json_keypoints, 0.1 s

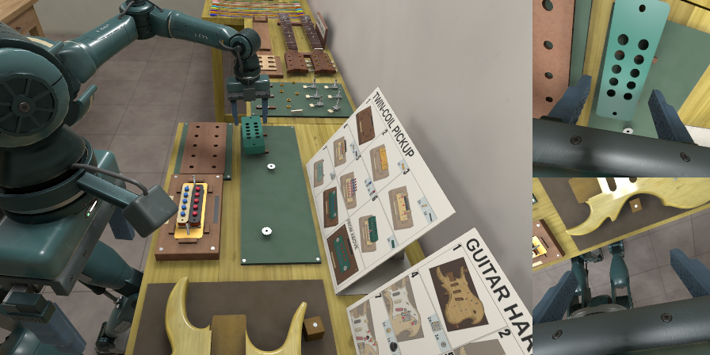R 364 -220 1163, 0 0 -100, 0 -100 0, 110. L 447 428 934, 8 -5 -100, 98 17 7, 69. Base. Camera 525 -386 1471, -2 73 -68, 100 7 5
{"right": {"points": [364.4, -219.9, 1282.9, 364.3, -154.8, 1162.9, 364.3, -284.8, 1162.8]}, "left": {"points": [437.0, 434.2, 1053.1, 490.9, 435.5, 937.0, 403.5, 420.3, 930.4]}, "base": [0.0, 0.0, 0.000]}

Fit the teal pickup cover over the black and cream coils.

{"right": {"points": [364.5, -219.9, 1283.0, 364.4, -154.9, 1163.0, 364.4, -284.9, 1163.0]}, "left": {"points": [439.2, 444.4, 1037.6, 493.5, 446.2, 921.7, 406.0, 431.1, 914.7]}, "base": [-0.1, 0.1, 0.000]}
